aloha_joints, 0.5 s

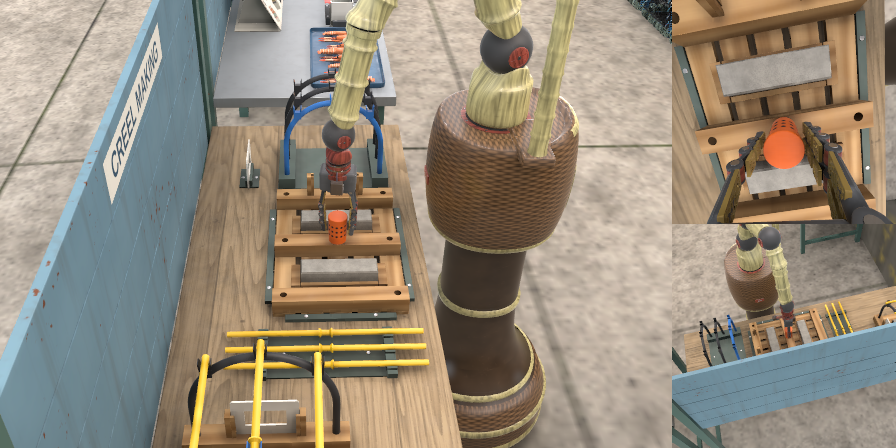R joints -17 22 52 94 0 12 -65, 453 133 104, 0 0 -100, -99 13 0, 60. Torso joints 374. Base. Camera 532 1703 1324, -4 -79 -61, -100 4 1
[-0.304, 0.377, 0.899, 1.646, -0.006, 0.217, -1.129, 0.45, 0.374, 0.000, 0.000, 0.000]

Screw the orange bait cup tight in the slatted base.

[-0.306, 0.386, 0.886, 1.656, -0.025, 0.213, -2.160, 0.35, 0.374, 0.000, 0.000, 0.000]
